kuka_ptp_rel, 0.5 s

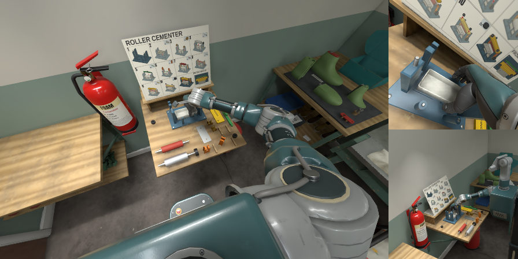R joints 48 40 -66 87 30 -55 53, 624 -156 58, 2 2 -100, 100 0 2, 72, tips 15 3 124, 20 90 125, 4 90 126, -13 91 122, -27 91 108. Torso joints 803. Base. Head -19 59. Camera 118 -26 688, 48 -16 -86, -32 -95 0

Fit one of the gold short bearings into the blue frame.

PTP_REL {A1 4.62, A2 4.52, A3 1.83, A4 8.89, A5 5.49, A6 -7.82, A7 -0.71}
GRIP(72.2)
SET_little({little_x -0.6, little_y 1.2, little_z 0.0})
SET_torso({t1 1.0})
